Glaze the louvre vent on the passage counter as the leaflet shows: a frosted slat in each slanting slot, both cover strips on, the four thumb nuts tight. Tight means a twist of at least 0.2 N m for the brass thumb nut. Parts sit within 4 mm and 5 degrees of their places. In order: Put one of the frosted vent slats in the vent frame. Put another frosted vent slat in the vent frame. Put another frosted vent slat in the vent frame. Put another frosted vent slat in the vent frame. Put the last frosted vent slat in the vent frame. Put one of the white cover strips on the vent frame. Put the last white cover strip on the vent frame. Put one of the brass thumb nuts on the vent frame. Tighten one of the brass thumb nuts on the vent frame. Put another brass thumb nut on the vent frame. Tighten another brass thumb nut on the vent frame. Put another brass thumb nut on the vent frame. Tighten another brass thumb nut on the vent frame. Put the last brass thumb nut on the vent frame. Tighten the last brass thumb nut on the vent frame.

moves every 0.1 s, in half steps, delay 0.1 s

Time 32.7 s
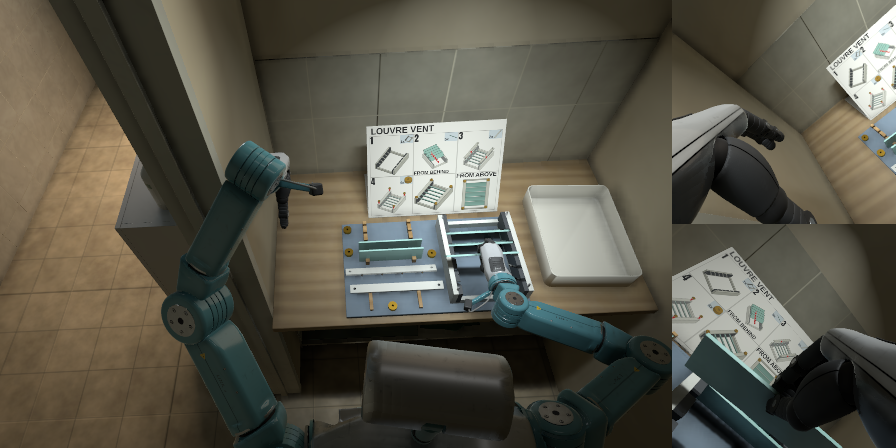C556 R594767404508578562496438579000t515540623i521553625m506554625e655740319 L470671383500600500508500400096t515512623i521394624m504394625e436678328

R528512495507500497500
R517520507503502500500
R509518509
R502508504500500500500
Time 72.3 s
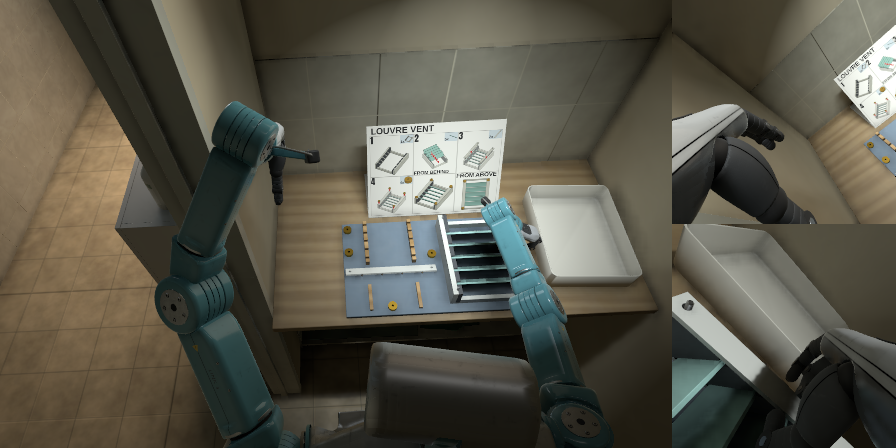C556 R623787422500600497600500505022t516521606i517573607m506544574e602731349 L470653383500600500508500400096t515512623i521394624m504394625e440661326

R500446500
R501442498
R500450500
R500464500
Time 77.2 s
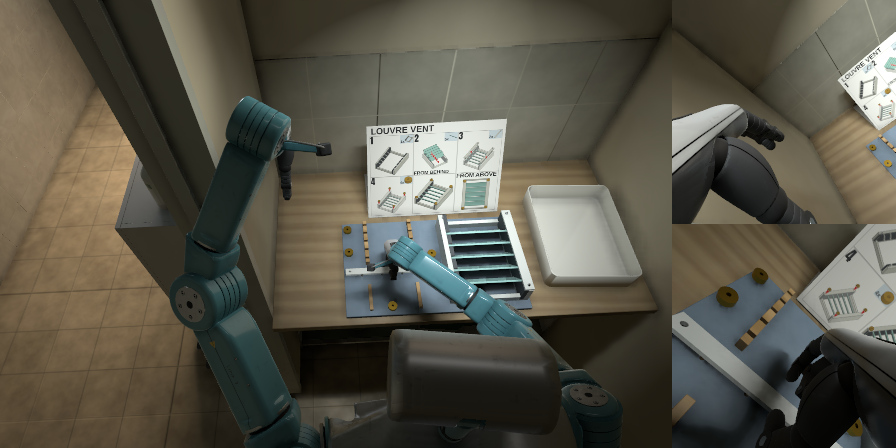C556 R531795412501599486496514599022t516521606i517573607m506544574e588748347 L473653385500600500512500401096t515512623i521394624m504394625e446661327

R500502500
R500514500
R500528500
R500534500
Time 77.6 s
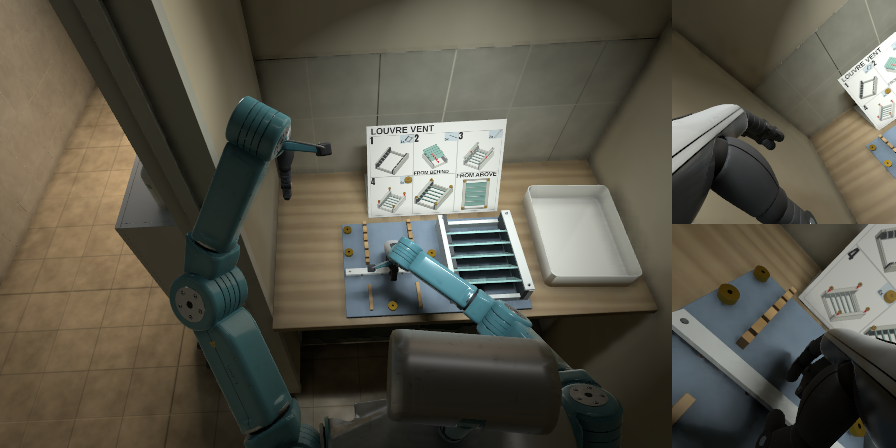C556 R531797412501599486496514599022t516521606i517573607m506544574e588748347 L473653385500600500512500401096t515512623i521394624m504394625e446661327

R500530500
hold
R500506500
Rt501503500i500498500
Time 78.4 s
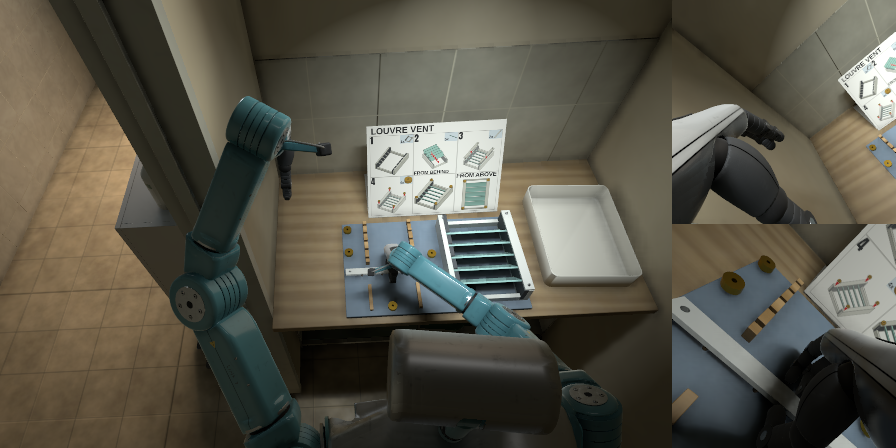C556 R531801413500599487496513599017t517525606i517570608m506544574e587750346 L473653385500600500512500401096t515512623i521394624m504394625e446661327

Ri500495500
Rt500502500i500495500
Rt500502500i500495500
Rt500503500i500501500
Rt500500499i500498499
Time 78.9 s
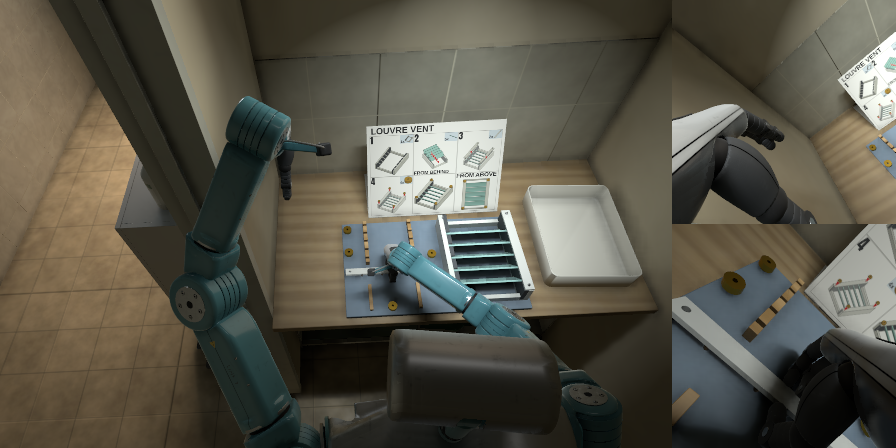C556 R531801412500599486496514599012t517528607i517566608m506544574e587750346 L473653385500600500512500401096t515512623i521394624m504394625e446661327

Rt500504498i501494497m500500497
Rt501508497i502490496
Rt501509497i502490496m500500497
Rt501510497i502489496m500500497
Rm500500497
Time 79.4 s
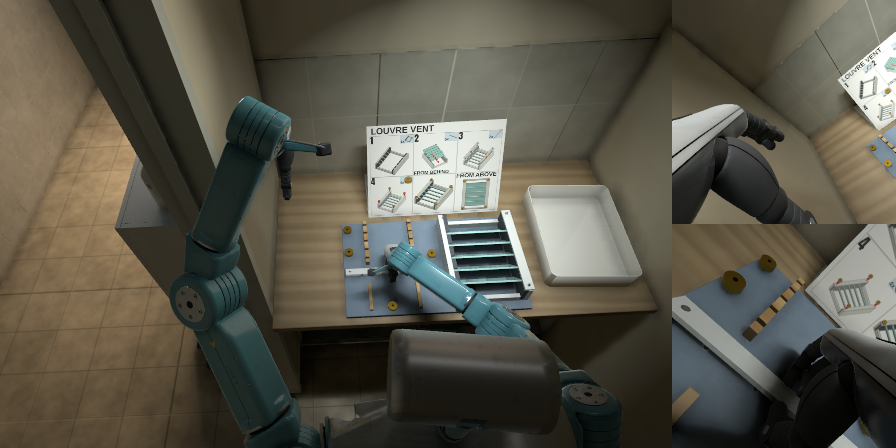C556 R531802412500599486496514599010t517529606i518565607m506544571e587750346 L473653385500600500512500401096t515512623i521394624m504394625e446661327

Rm500500497
Rm500500497
R500498500
R500476500t501509496m500500497
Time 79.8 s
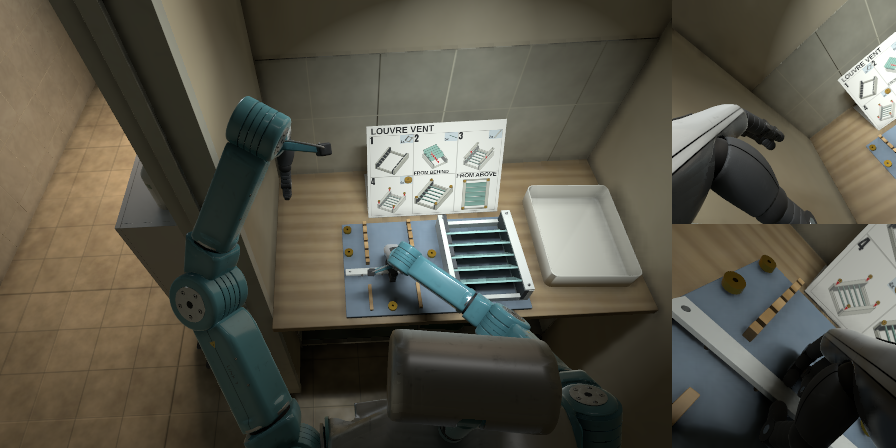C556 R531801412501599486496514599010t517529606i518565608m506544567e587750346 L473653385500600500512500401096t515512623i521394624m504394625e446661327

R500448500
R502420501i502489494m500500497
R506406502502494501500
R521410505505478503500e544476521
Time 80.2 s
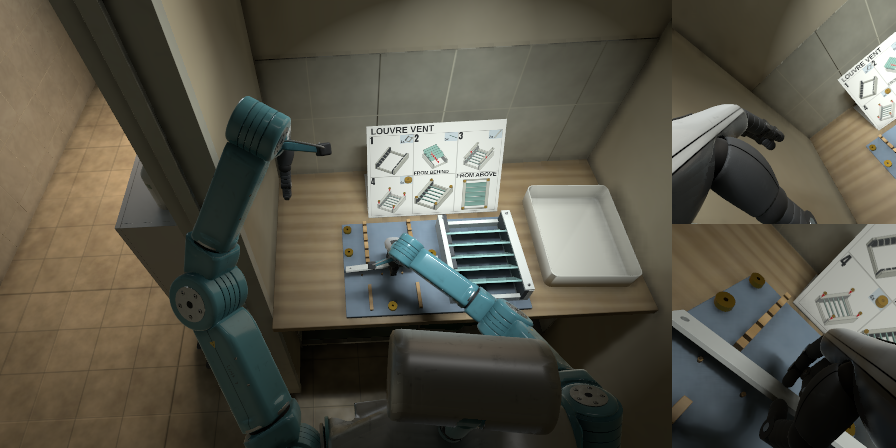C556 R532789412500599486496514599009t518530605i518565609m506544564e589748348 L473653385500600500512500401096t515512623i521394624m504394625e446661327

R538426505505460506500t500507498m500501499
R553454508508446510500
R559482510509440511500
R564496510509436511500
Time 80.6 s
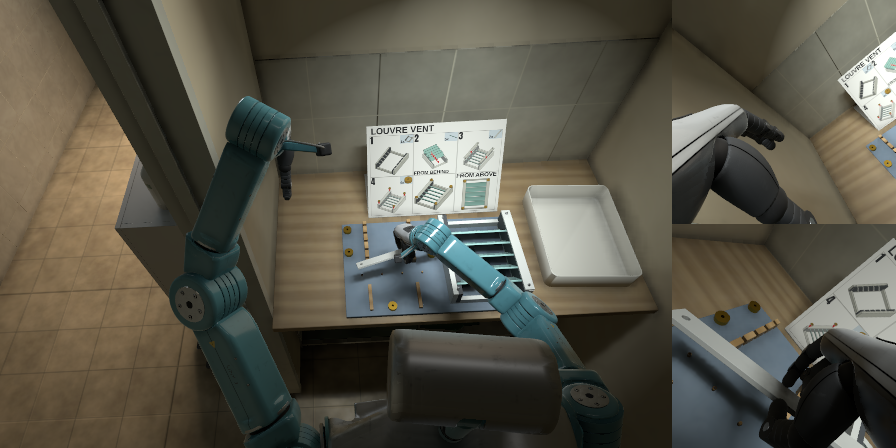C556 R542776414498600492460506591010t518530605i518565609m506545563e606745350 L473653385500600500512500401096t515512623i521394624m504394625e446661327

R562498512511436512500
R562500512511436512500
R564502510511436512500
R562500512511436512500
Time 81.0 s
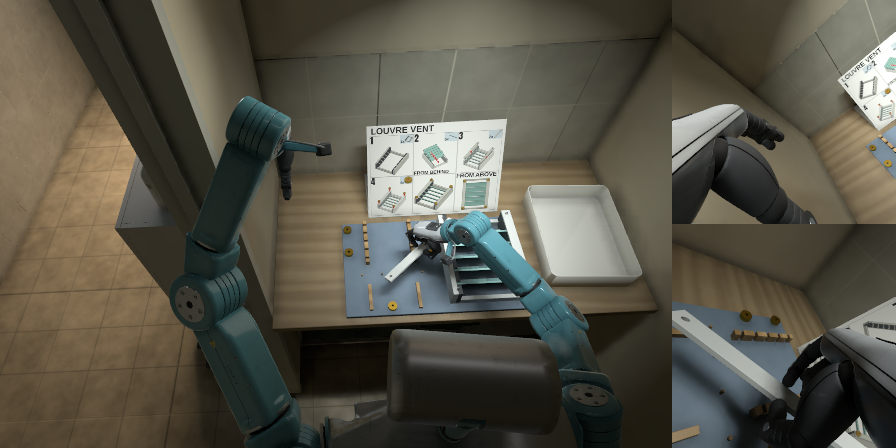C556 R555776416492600498422495563010t518530605i518565609m506545563e620744347 L473653385500600500512500401096t515512623i521394624m504394625e446661327

R562500512509436511500
R562500512509436511500
R561500511509438511500
R552500509510446510500
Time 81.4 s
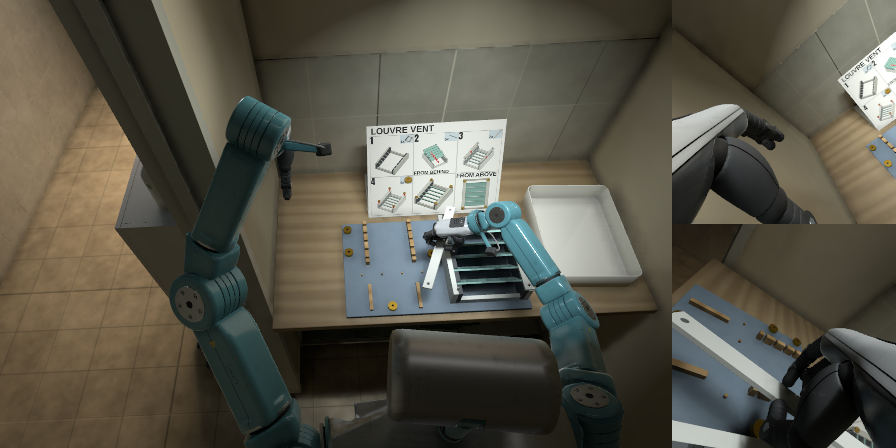C556 R568776418484599499403484521010t518530605i518565609m506545563e621739350 L473653385500600500512500401096t515512623i521394624m504394625e446661327

R540504509509454509500i502488493
R524516504505470503500
R509524501502484501500
R503520500
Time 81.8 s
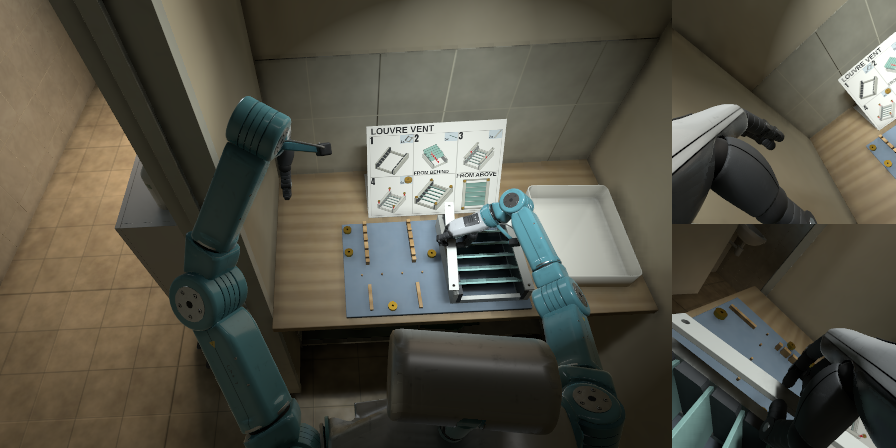C556 R573779419479598499402479497010t518530606i517565609m506545563e615733355 L473653385500600500512500401096t515512623i521394624m504394625e446661327

hold
hold
hold
R500498500 L500502500
Re508510499 L499508502e499508502
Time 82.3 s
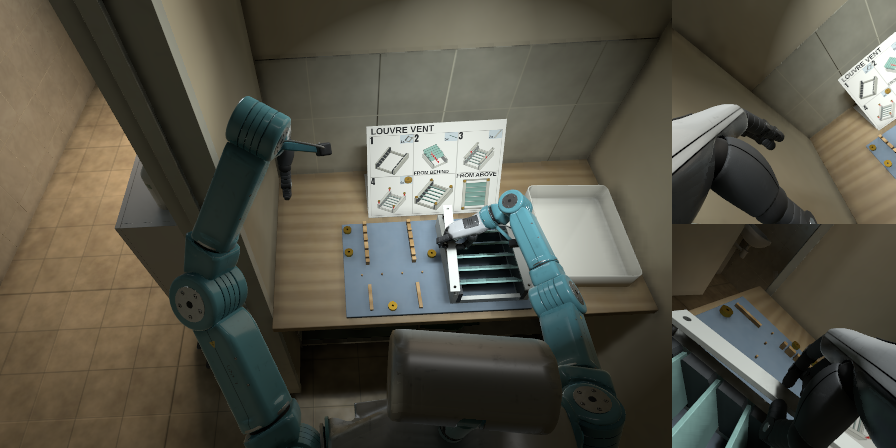C556 R573780419480598499402480496010t518530606i517565609m506545563e614732355 L473653385500600500512500401096t515512623i521394624m504394625e446661327

R500498500e514520500 L499518502e498516503
Re519530501 L500526503e497524505
R499496502502500501500e519534501 L500530503e497528505
Re520538502 L500534500e494532505
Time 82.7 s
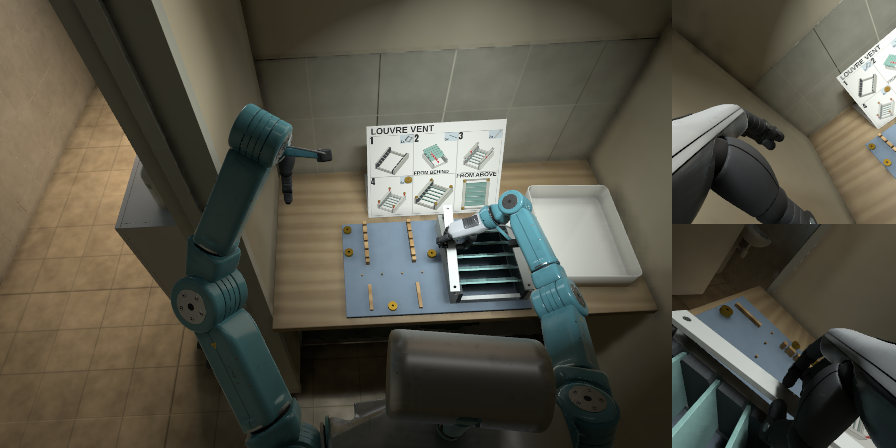C556 R573780420480598499402480497010t518530606i517565609m506545563e618738355 L473659386500600500512500401096t515512623i521394624m504394625e445666328

Re521538505 L500536500e492534504
Re519538508 L500540500e492536504
Rt499507498i503488492e516538509 L500540500e492536504
Re516536509 L498536499e492534504
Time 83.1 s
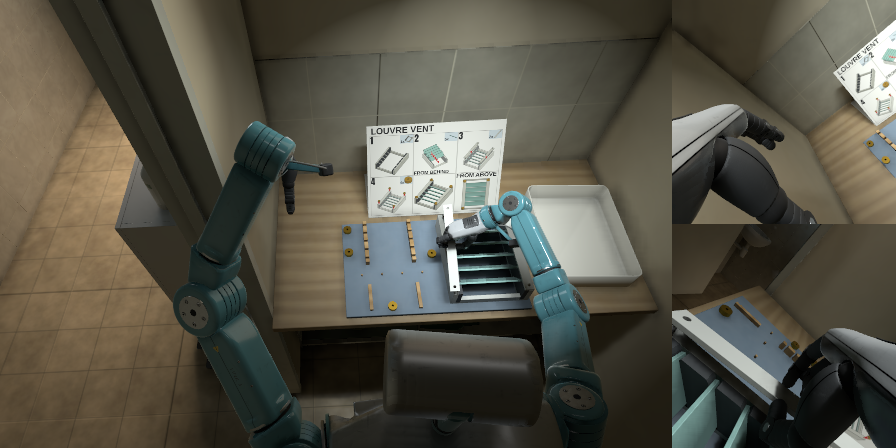C556 R573780420480598500402480497010t518530606i518565609m506545563e622747356 L473667386500600500512500401096t515512623i521394624m504394625e443674329

R501500498e513530509 L500532497e492530504
Re509524509 L501526498e493524503
R500502500e505518506 L501520498e496518502
Re504512505 L500512497e497512500
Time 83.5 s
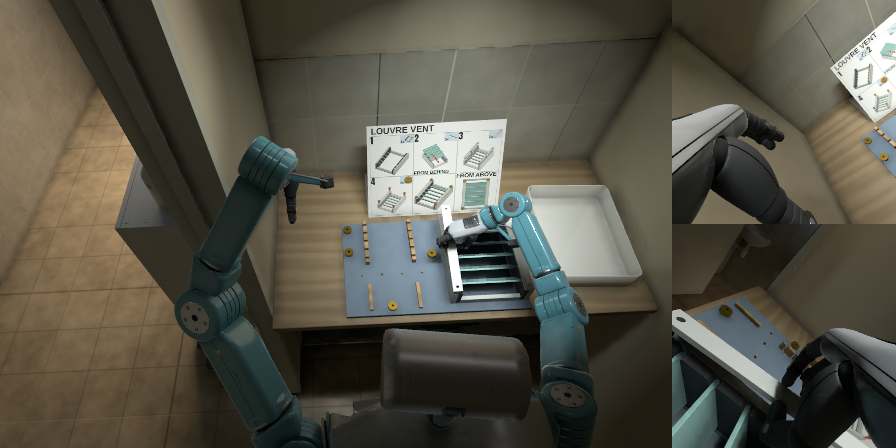C556 R573780419480598500402480497010t518529606i519564608m506545563e624752358 L473673386500600500512500401096t515512623i521394624m504394625e441679329

hold
L500502497
hold
hold
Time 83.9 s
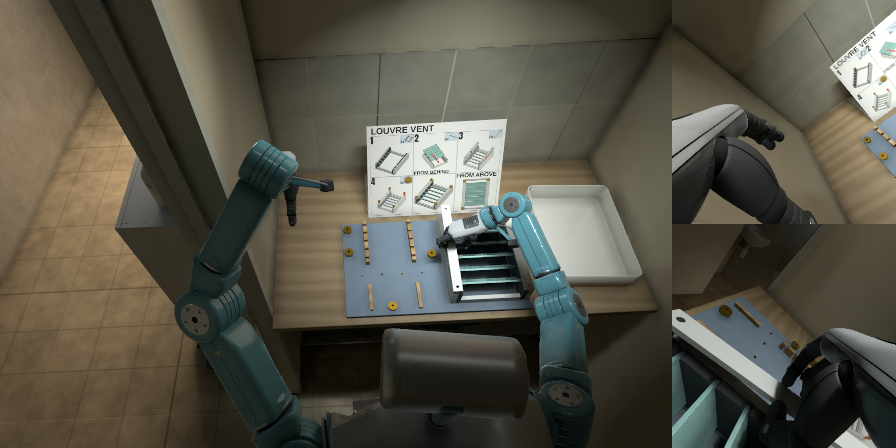C556 R573780419480598500402480496010t518529606i519564608m506545563e625753358 L473673385500600500512500401096t515512623i521394624m504394625e441680329

hold
R503506502490494508500
R505512503481488516500
R502512504481488521500
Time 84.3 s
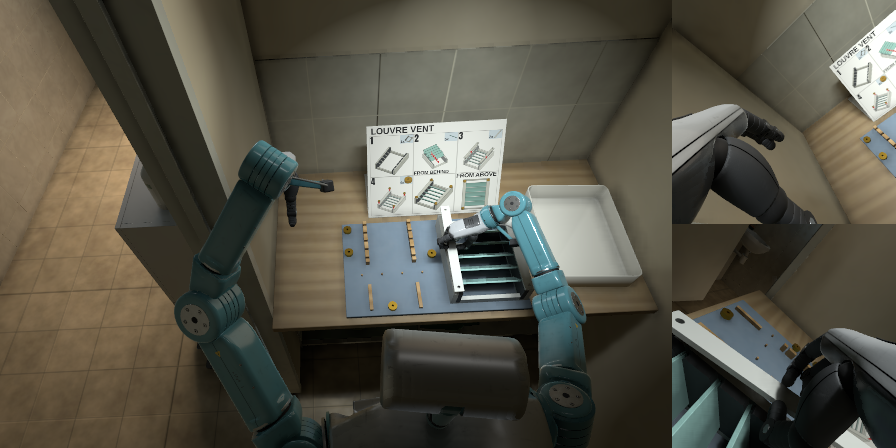C556 R574781419476597494403475495010t518529606i519564608m506545563e623752359 L473673385500600500512500401096t515512623i521394624m504394625e441680329

R502510501485490519500
R502506501490494510500
hold
hold
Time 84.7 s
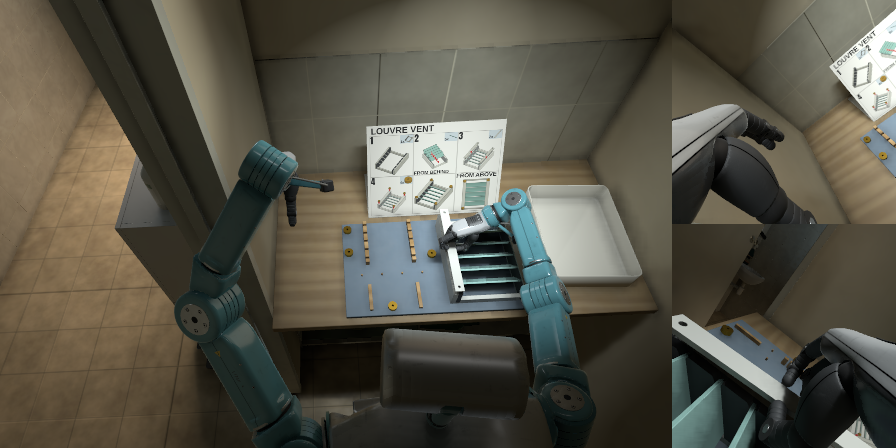C556 R573783419466593484407464492011t518529606i519564608m506545563e615747363 L473674385500600500512500401096t515512623i521394624m504394625e441680329

hold
R500498500495500489500
R499498502491500484500
R497498500494498488500
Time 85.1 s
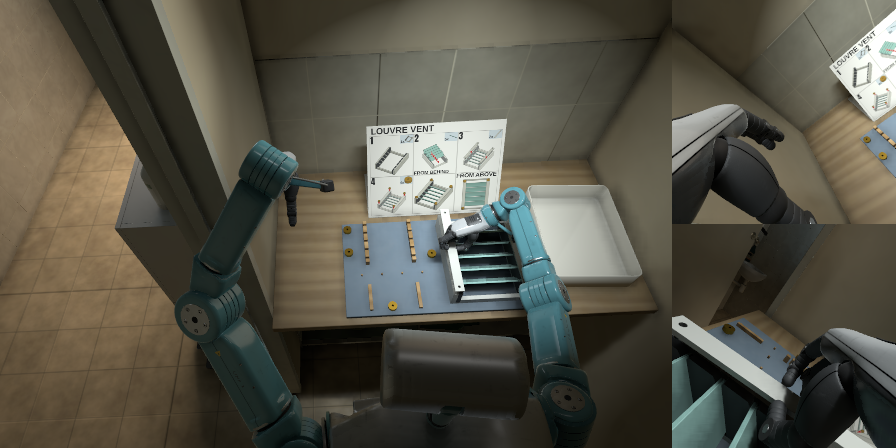C556 R573783419471594481405470493011t518529606i519564608m506545563e613745364 L473674385500600500512500401096t515512623i521394624m504394625e441680329

hold
hold
R500500503496500499500
R499500502490500500500
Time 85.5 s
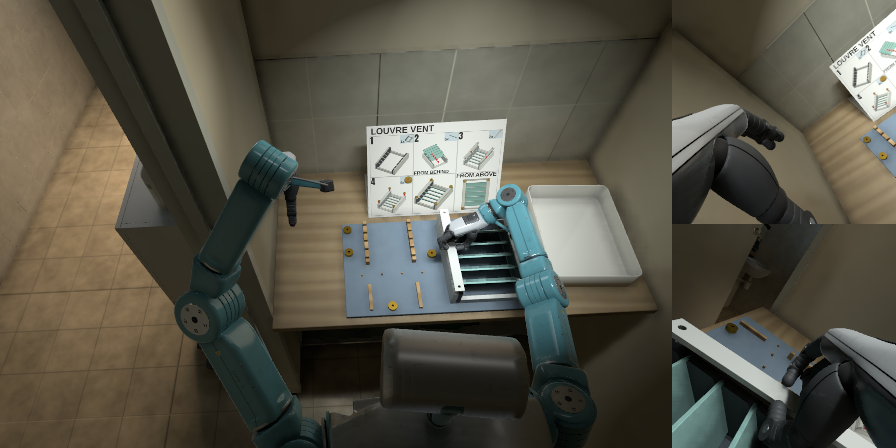C556 R574783419474594479404472493011t518529607i519564608m506545563e612744365 L473674385500600500512500401096t515512623i521394624m504394625e441680329

R497500500491500499500
R500502500
R502504501
R500506500e496500502
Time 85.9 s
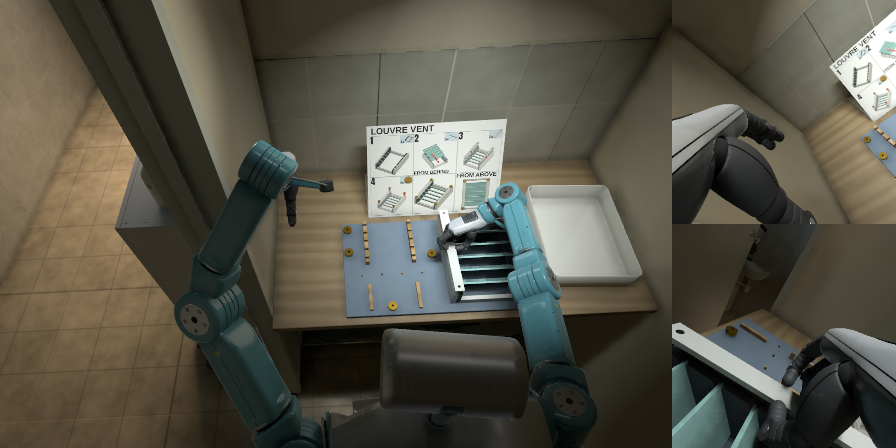C556 R574783419474593475404472495011t518529607i519564608m506545563e606738368 L473674385500600500512500401096t515512623i521394624m504394625e441680329

R500506500e497502500
R500506500e497500500
R500502500e497496500
Re499498502
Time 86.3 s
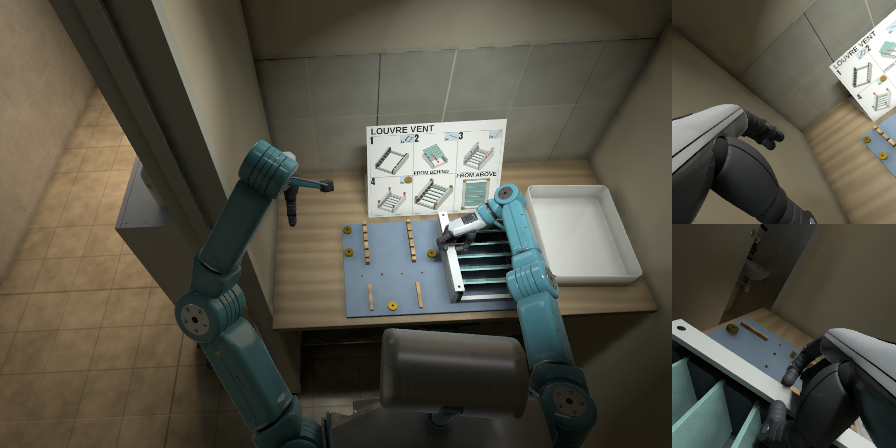C556 R573784419474593475404472495011t518529607i519564608m506545563e606738368 L473674385500600500512500401096t515512623i521394624m504394625e441680329

hold
hold
R500504500e490492503
R501508498e483486503
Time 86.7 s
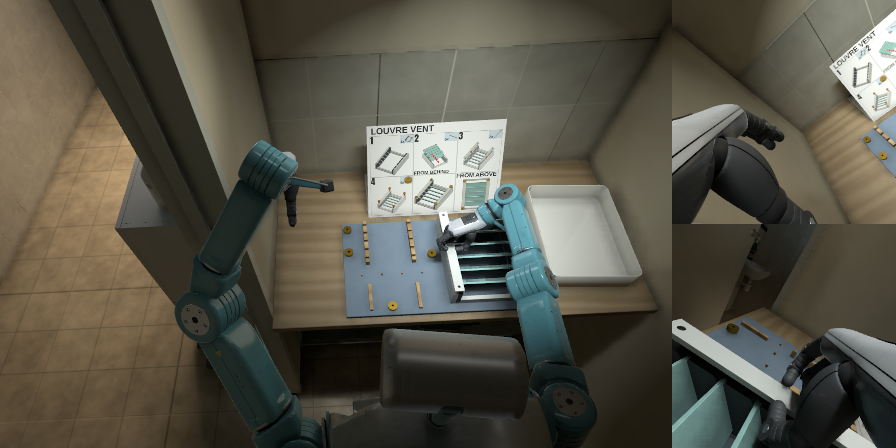C556 R573785419474593475404472495011t518529607i519564608m506545563e605737368 L473674385500600500512500401096t515512623i521394624m504394625e441680329

R500510497
R500508497
R501506498e507510497
hold
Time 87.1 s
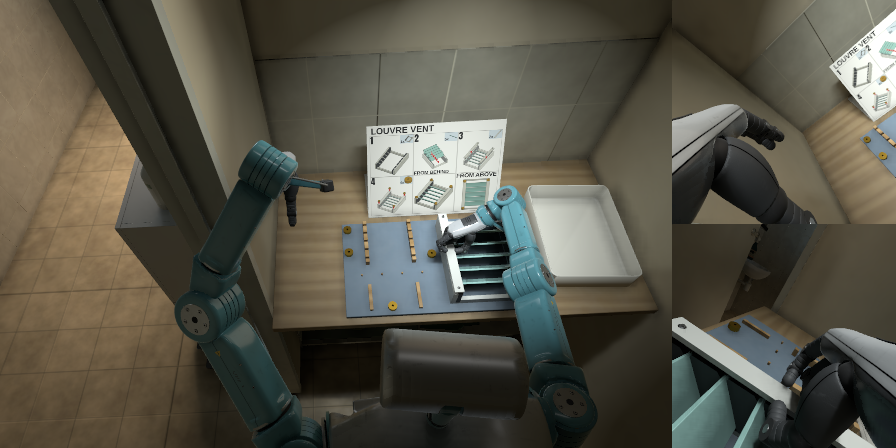C556 R573786419474593475404472495010t518529606i519564608m506545563e604737368 L473674385500600500512500401096t515512623i521394624m504394625e441680329

hold
hold
Rt500504499i501494497
Rt499500500i500499500
Rt500499500i500501500
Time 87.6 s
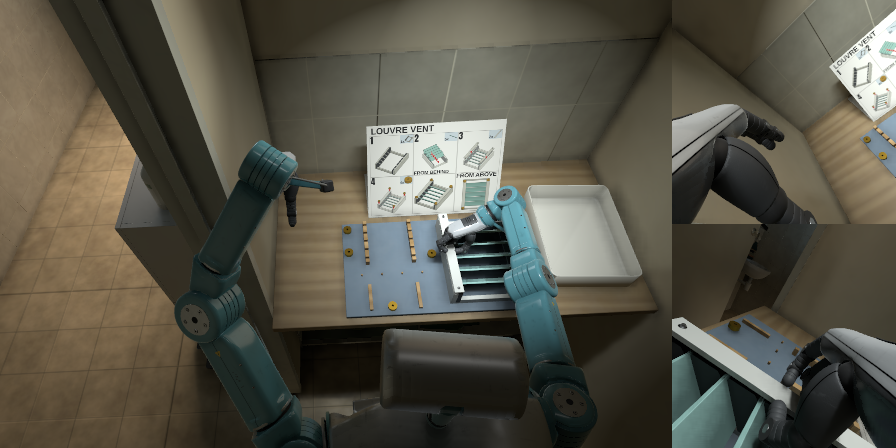C556 R574786419474593475404472495011t518529606i519565608m506545563e604737368 L473674385500600500512500401096t515512623i521394624m504394625e441680329

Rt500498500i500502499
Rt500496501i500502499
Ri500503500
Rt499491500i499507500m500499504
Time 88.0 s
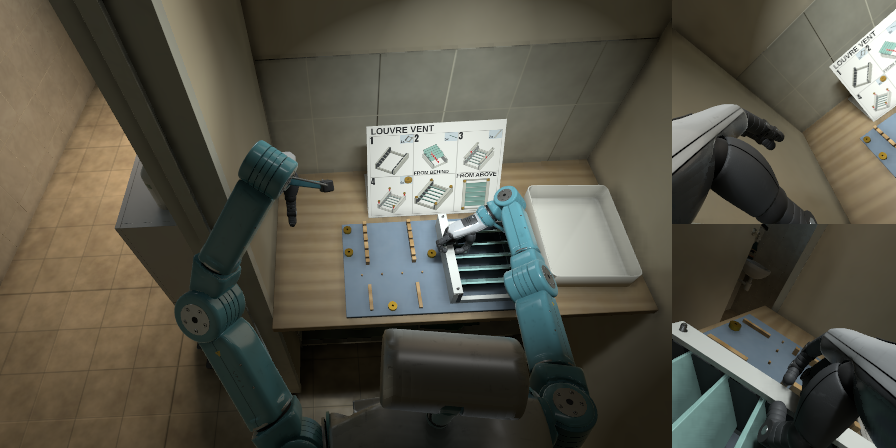C556 R574787419474593474404472495015t518527606i519567608m506545563e604737368 L473674385500600500512500401096t515512623i521394624m504394625e441680329

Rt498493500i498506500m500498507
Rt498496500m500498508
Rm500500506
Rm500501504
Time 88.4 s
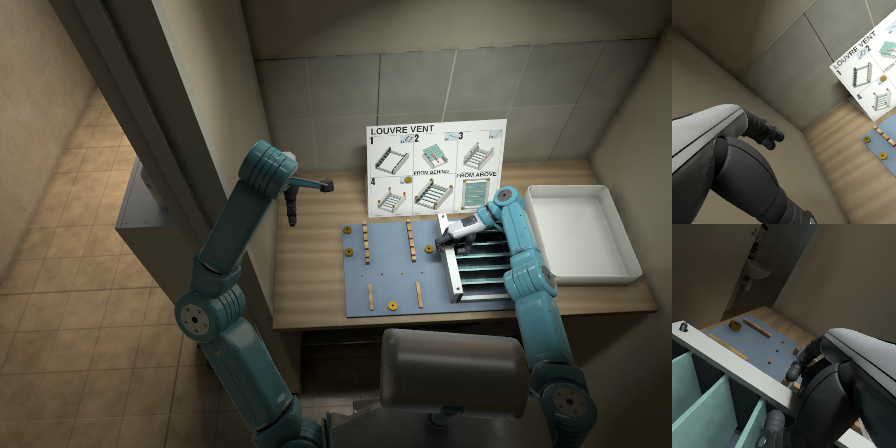C556 R574787419474593474404472495023t516520606i517573608m506543570e604737368 L473674385500600500512500401096t515512623i521394624m504394625e441680329

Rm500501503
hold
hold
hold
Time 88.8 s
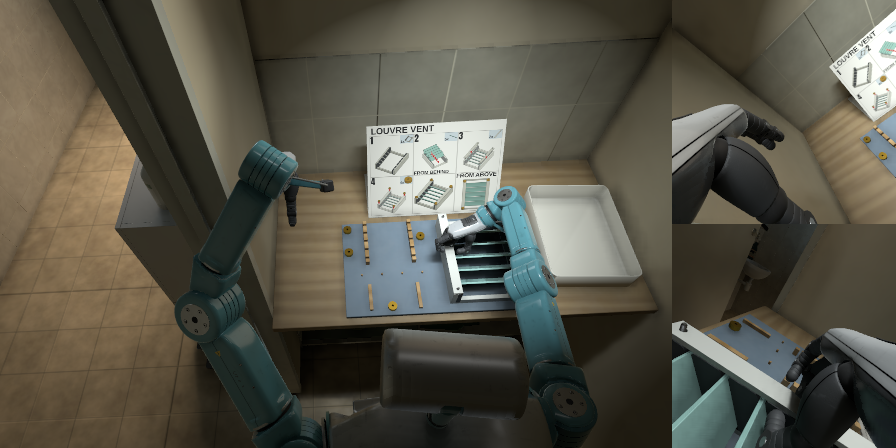C556 R574787419474593474404472495023t516521606i517573608m506544574e604737368 L473674385500600500512500401096t515512623i521394624m504394625e441680329

hold
R499482502e511506498
R499462502e525512496
R502446501e531508495
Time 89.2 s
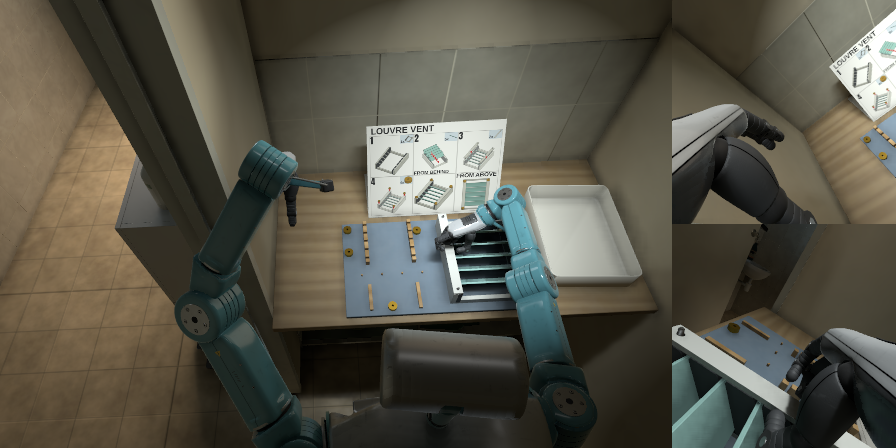C556 R573784419474593474404472495023t516521606i517573608m506544574e605738368 L473674385500600500512500401096t515512623i521394624m504394625e441680329

R503442500e527500497
R500450500e517494500
R498464499
R500482500
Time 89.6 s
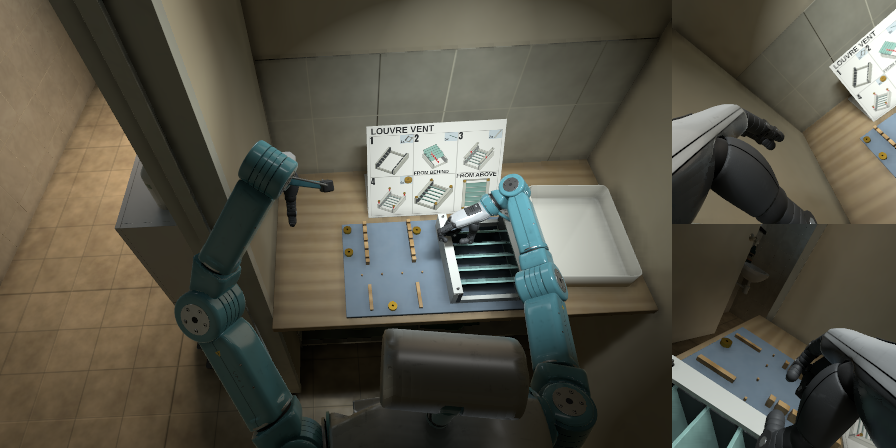C556 R573772419474593475404472495023t516521606i517573608m506544574e611738367 L473674385500600500512500401096t515512623i521394624m504394625e441680329

hold
hold
hold
L501502481500516500500e480500483
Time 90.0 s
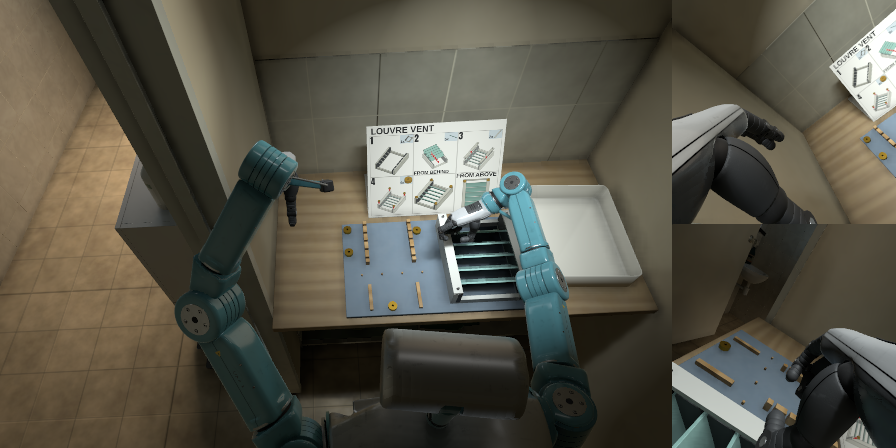C556 R574772419474593474404472495023t516521606i517573608m506544574e611737367 L473674385500600500512500401096t515512623i521394624m504394625e441680329

L501504464500532500500e461500468
R498498499 L499504460500532500500e461500465
L498504467500526500500e469500471
L501506474498524499500e474502474
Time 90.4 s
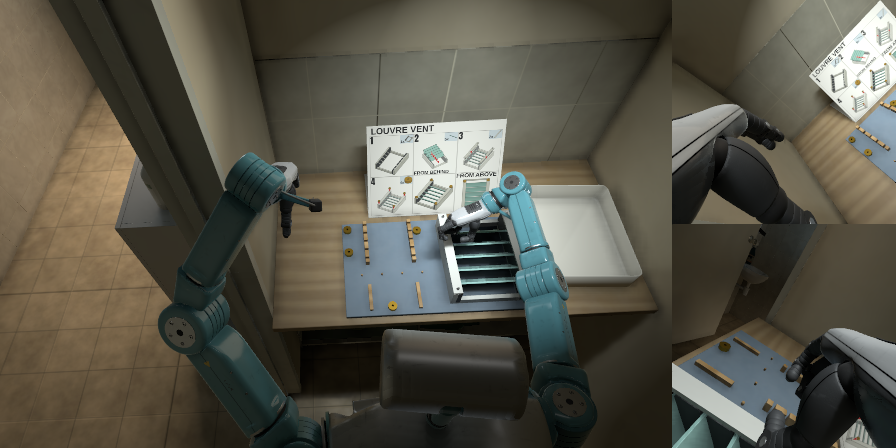C556 R573772419474593475404472495023t516521606i517573608m506544574e611737367 L473674379500600501493500400096t515512623i521394624m504394625e435680325

L501504474498524499500e477502474
L498504474500522500500e480502476
L500504476500520500500e483504483
L501504474498524499500
